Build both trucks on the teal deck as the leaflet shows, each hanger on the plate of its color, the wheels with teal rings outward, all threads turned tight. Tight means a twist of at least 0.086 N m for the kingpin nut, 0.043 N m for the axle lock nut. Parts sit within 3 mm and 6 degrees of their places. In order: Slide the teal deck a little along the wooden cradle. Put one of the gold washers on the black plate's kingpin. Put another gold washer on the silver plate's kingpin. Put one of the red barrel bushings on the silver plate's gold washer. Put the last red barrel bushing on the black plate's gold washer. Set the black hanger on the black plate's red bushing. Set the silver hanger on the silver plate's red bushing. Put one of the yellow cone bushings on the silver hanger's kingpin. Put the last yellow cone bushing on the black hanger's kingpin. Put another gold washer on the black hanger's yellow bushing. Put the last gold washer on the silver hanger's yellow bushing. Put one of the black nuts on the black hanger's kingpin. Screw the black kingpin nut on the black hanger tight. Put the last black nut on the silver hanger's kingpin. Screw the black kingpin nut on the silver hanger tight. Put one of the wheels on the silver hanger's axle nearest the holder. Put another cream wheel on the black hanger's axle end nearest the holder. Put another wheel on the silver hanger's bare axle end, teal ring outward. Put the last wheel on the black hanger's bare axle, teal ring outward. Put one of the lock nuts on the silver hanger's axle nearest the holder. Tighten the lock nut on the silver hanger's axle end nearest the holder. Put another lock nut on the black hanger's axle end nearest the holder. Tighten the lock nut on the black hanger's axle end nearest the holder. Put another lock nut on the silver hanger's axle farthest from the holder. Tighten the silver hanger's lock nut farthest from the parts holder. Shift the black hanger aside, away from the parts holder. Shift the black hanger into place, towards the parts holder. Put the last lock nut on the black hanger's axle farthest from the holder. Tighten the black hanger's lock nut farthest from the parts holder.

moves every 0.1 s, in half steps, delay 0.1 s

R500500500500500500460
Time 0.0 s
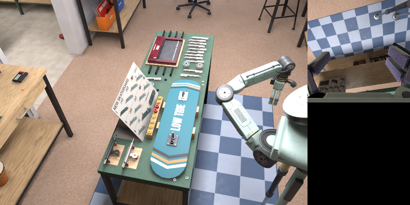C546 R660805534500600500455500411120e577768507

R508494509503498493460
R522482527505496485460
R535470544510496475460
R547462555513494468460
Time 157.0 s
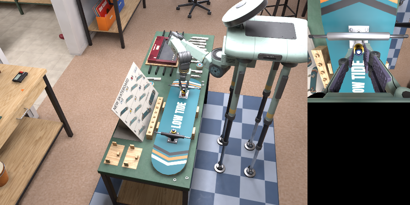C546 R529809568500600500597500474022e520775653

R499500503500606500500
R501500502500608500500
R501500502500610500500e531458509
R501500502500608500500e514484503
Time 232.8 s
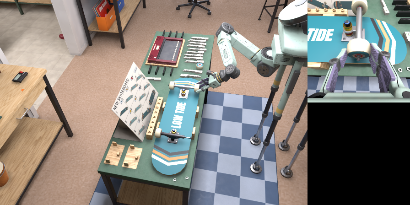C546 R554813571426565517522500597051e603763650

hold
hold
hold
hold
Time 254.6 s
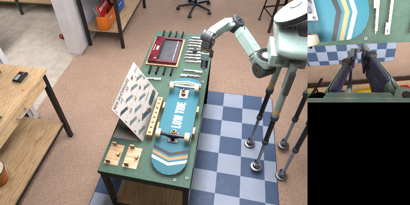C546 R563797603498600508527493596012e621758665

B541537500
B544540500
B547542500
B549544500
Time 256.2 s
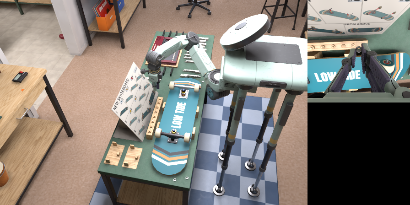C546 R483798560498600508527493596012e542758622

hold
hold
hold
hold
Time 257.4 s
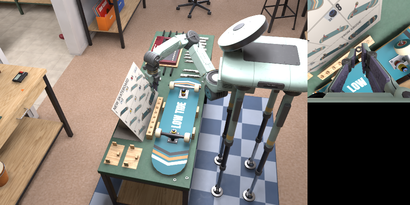C546 R481798559498600508583498556012e542755620

R523540499511528507500
R536564501517518508500e503512508
R542574499520520509500e490526511
R538570500517518508500e490516504
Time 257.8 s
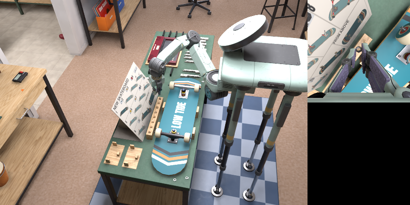C546 R487807559494598517593499536012e543755621

R531552500515514505500e495498496
R519528500508508502500e500494496
hold
hold
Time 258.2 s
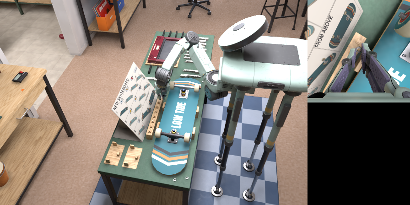C546 R492817559493596527596499528012e542757621

hold
R496508505
R491516513
R492520517
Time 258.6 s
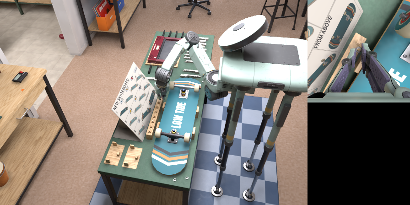C546 R492818560493596526596499527012e542757621

R494520516
R495518510501502502500
R497514507
R499508506
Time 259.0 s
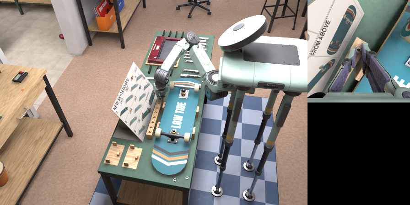C546 R490822562493596527596500527012e543759622

R498504508497500499500
R497502507485498495500
R497498507471500492500
R497500507463500490500
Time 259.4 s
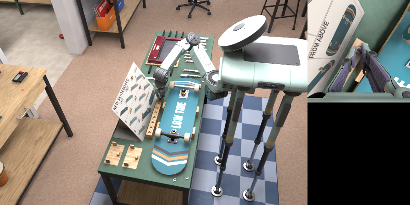C546 R490822563495598520596499527012e544761624

R498500504464500492500
R498502501480500494500
R500502500
hold
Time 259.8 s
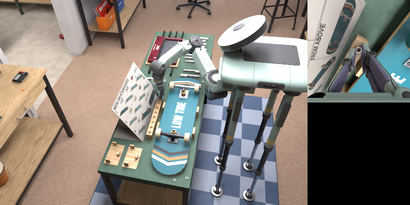C546 R490822564501600500596499527012e550771630

hold
hold
R500500500500500500510
R500500500500500500509
hold
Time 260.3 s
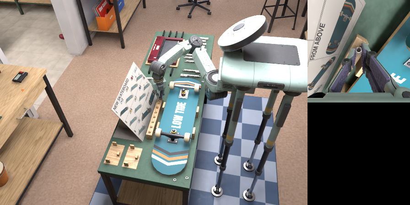C546 R490822564501600500596499527013e550771630

hold
R500500500492500498500
R499498503478500495500
R499498506469500491500
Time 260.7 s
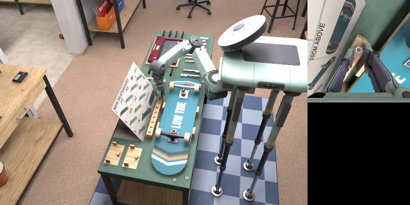C546 R490822564501600498596499527021e550772630

R499498506466500491500
R498498504464500492500
R498498504464500492500
R497498507465500489500e512566511
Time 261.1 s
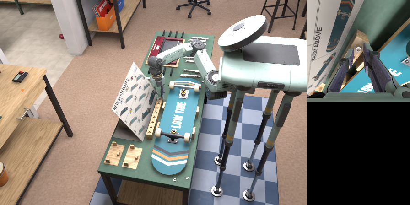C546 R489822565507597475596500527021e555783634

R497500507465498489500
R499500506466498491500
R499500506466500491500
R499500506466500491500
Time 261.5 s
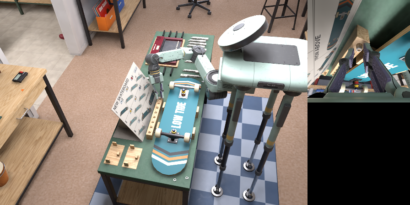C546 R489822566514586452596500528021e557796636

R499502506466500491500
R499502503474500493500
R499500503485500495500
hold
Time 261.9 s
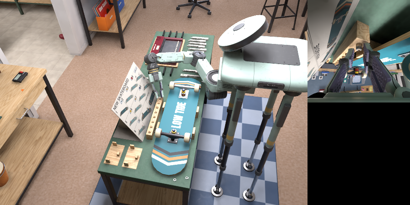C546 R489822567519572433596501528021e559806636

hold
hold
R501502497502500499500
R501502497503500498479
